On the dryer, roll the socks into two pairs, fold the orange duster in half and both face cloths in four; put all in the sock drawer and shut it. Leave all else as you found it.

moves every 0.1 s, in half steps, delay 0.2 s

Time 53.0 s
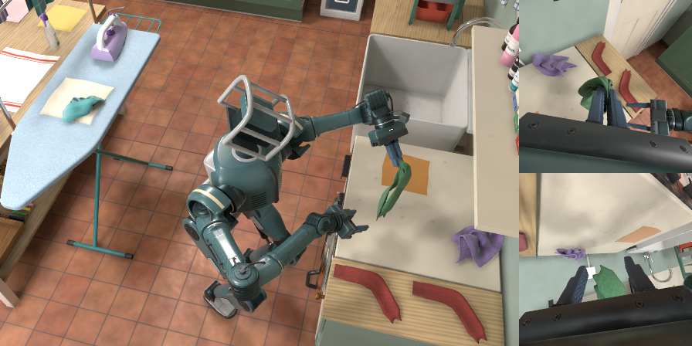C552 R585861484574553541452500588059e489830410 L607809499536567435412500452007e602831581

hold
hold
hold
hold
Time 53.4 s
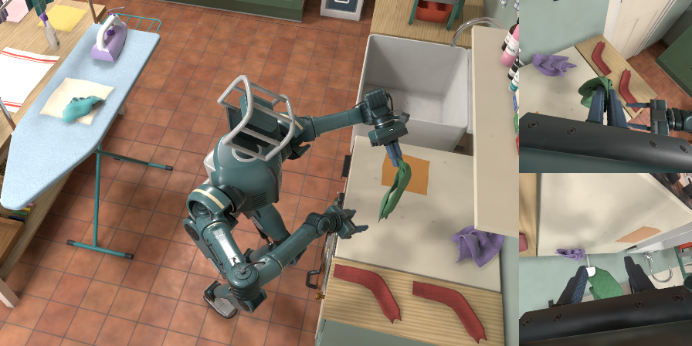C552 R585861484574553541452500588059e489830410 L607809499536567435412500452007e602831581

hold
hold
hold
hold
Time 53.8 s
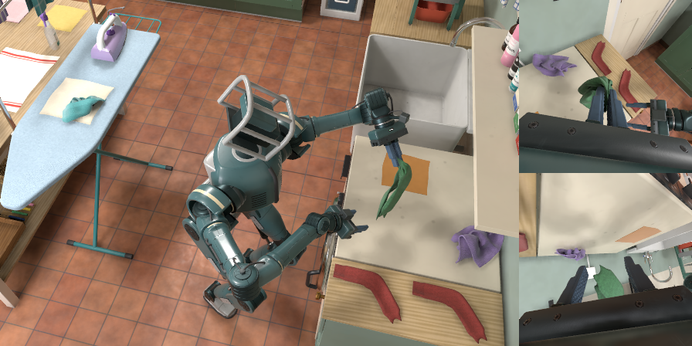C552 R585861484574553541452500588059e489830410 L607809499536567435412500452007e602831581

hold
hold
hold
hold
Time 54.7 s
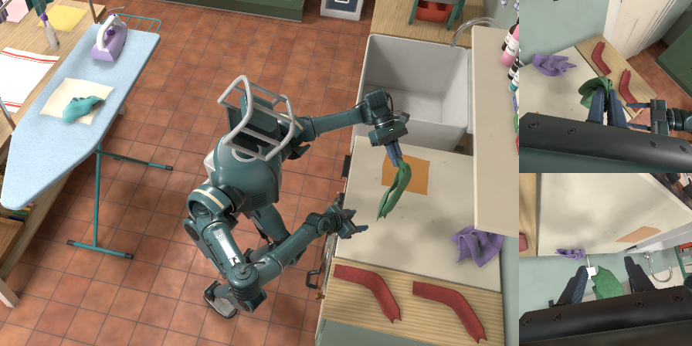C552 R585861484574553541452500588059e489830410 L607809499536567435412500452007e602831581

hold
hold
hold
hold
hold
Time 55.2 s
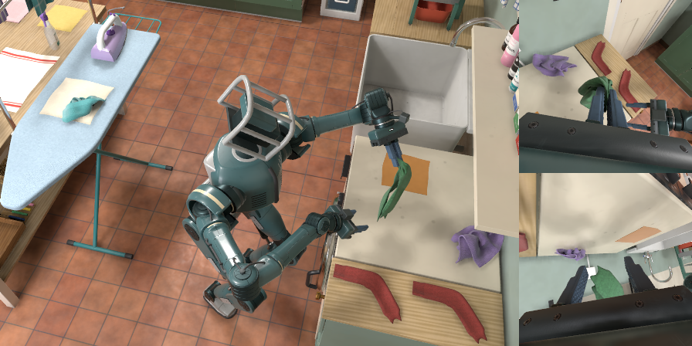C552 R585861484574553541452500588059e489830410 L607809499536567435412500452007e602831581

R506488497502498498500
R514474496502496498500
R523460493502494498500
R529454493502492498500
R531458490502492496500
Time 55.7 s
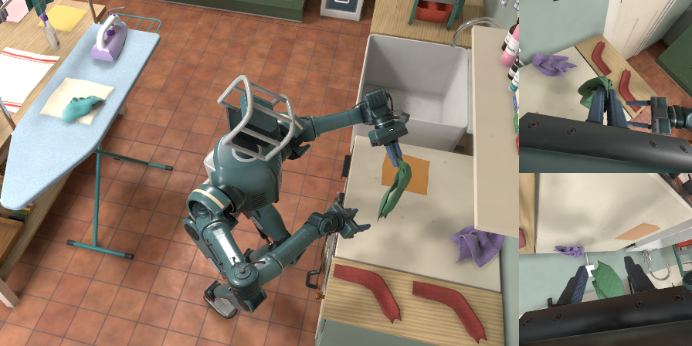C552 R588856483574552543449500586059e490828411 L607809499536567435412500452007e602831581

R529468493502492496500
R530484498502494498500
R530496502
R529504509
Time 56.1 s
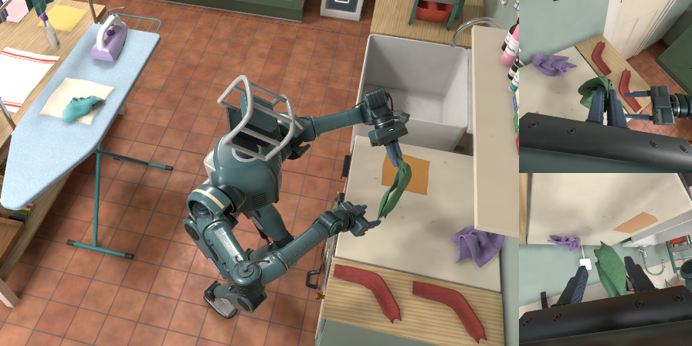C552 R594849482572550548444500583059e493829412 L607809499536567435412501452007e602831581

R528506515
R527508521
R525510523
R518512520
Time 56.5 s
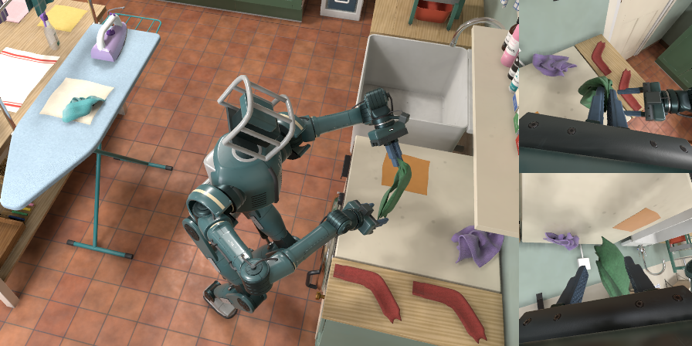C552 R600851485572550549444500583059e499830416 L607809499536567435412501452007e602831581

R512510517
R507506507
hold
hold
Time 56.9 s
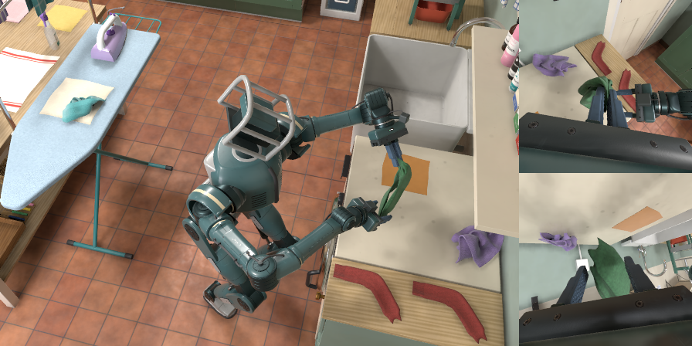C552 R603853489572550548444500583059e502830418 L607809499536567435412500452007e602831581

hold
R500500502500500500495
R502502502
R504502502500500500495
R504502502500500500495
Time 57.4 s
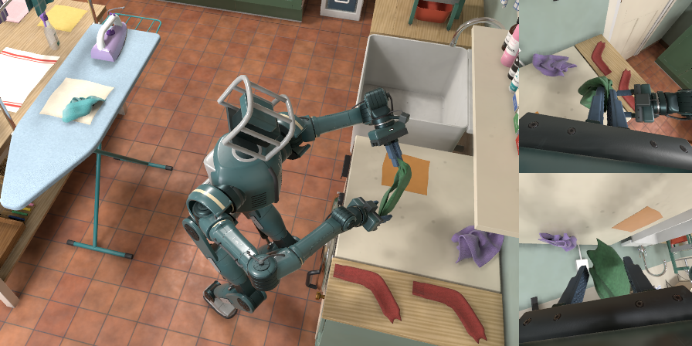C552 R603853489572550548444500583054e503830418 L607809499536567435412500452007e602831581

R502502502500500500495
R500500500500500500495
R500500500500500500495
R500500500500500500495
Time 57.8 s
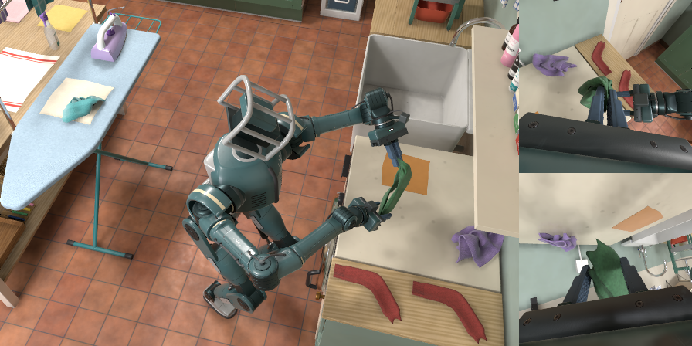C552 R604853489572550548444500583044e503831418 L607809499536567435412500452007e602831581

R500500500500500500495
R500500500500500500495
R500500500500500500495
R500500500500500500495
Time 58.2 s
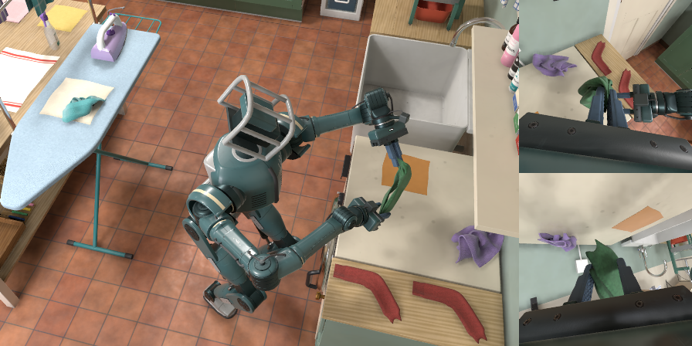C552 R604853489572550548444500583034e503831418 L607809499536567435412500452007e602831581

R500500500500500500495
R500500500500500500495
R500500500500500500495
R500500500500500500495
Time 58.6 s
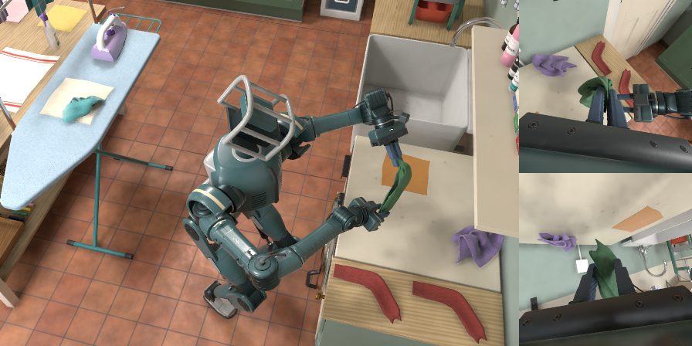C552 R604853489572550548444500583024e503831418 L607809499536567435412500452007e602831581

R500500500500500500495
R500500500500500500495
R500500500500500500495
R500500500500500500495
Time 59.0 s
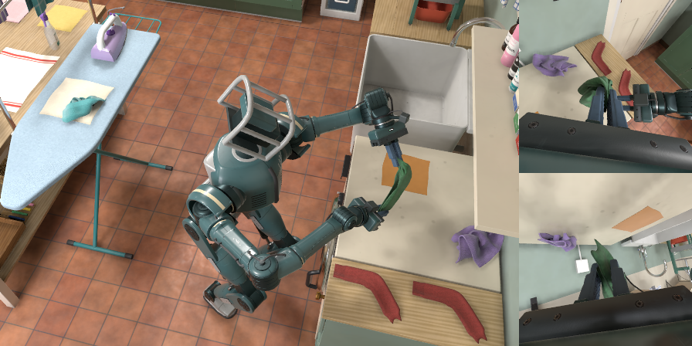C552 R604853489572550548444500583014e503831418 L607809499536567435412500452007e602831581

R500500500500500500497
R500500500500500500497
hold
R500500500500500500497
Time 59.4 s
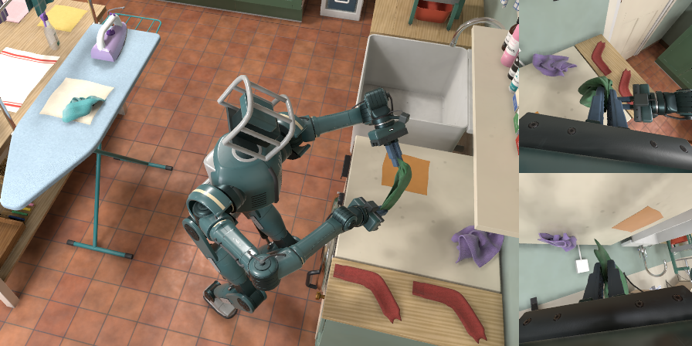C552 R604853489572550548444500583004e503831418 L607809499536567435412500452007e602831581

hold
hold
R500500500504502504500
R500500500511508507505
R500502500520514512500 L502502502
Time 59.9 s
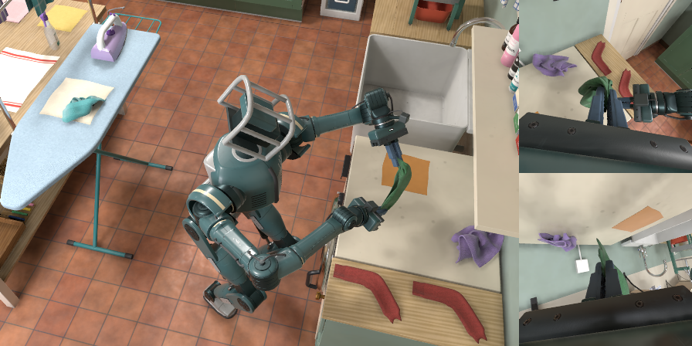C552 R604853489572550548445499583004e503831418 L607809499536567435412500452007e602831581

R500502500524516517500e498490502 L502504504
R500504502526518519500 L505504505498498502500
R500504502526518517500 L505506507
R500508502526518517500 L505508507498500504500
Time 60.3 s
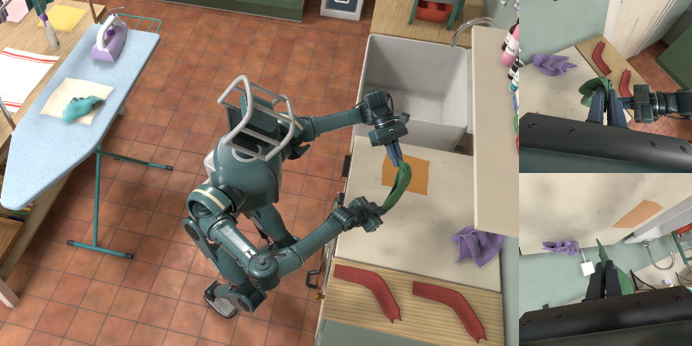C552 R604853489572550548454481587004e503829419 L608810500536567435412500452007e602832582

R502510502526518517500 L507510507
R502510504526520519500 L509510509498500504500
R502510502526520519500 L507510509498498504500
R502510502528518517500 L507512511496498504500
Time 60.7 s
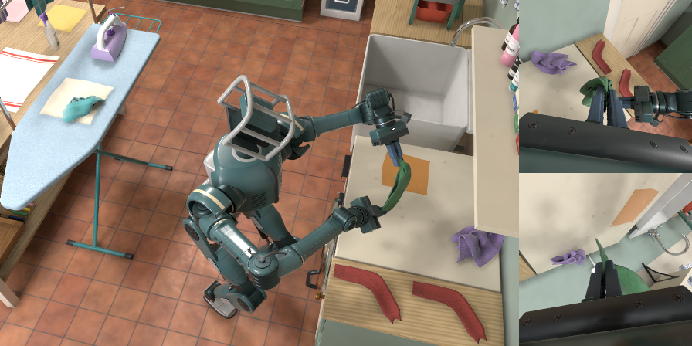C552 R604855490572550548470460586004e503829419 L609811501534567434412498452007e602834584

R502512502528518517500 L509514511496500504500
R502514504526518519500 L510516513498500504500
R502514504526520519500 L509516511498498504500
R502514502526520517500 L509516511497498506500
